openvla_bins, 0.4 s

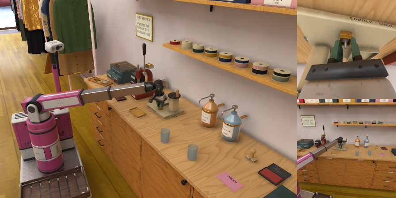R 96 47 1947, 10 82 57, -81 -26 53, 24. Camera 983, 0 -89 -45

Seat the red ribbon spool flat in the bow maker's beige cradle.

127 121 124 128 128 128 66
